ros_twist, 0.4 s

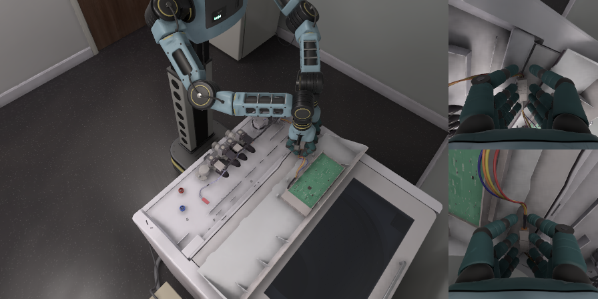R 605 -115 1027, 20 10 -98, -89 -40 -22, 13, tips 19 -16 131, 19 14 130, -19 17 131, -19 -17 131. L 576 -51 1030, 22 -4 -97, 91 37 20, 15, tips 19 17 131, 19 -15 130, -19 -18 131, -19 19 130. Camera 776 -726 1902, -35 40 -84, 73 68 2

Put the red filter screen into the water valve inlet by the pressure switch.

right_twist: {linear: {x: 0.001, y: 0.001, z: 0.011}, angular: {x: 0.00, y: 0.00, z: 0.00}}
right_gripper: {position: 0.022}
right_thumb: {thumb_x: 0.000, thumb_y: 0.000, thumb_z: 0.000}
right_index: {index_x: 0.000, index_y: 0.000, index_z: 0.000}
right_middle: {middle_x: 0.000, middle_y: -0.003, middle_z: 0.000}
right_ring: {ring_x: 0.000, ring_y: 0.000, ring_z: 0.000}
left_twist: {linear: {x: -0.001, y: 0.002, z: 0.010}, angular: {x: 0.00, y: 0.00, z: 0.00}}
left_gripper: {position: 0.025}
left_thumb: {thumb_x: 0.000, thumb_y: 0.000, thumb_z: 0.000}
left_index: {index_x: 0.000, index_y: 0.006, index_z: 0.002}
left_middle: {middle_x: 0.000, middle_y: 0.002, middle_z: -0.001}
left_ring: {ring_x: 0.000, ring_y: -0.004, ring_z: -0.001}
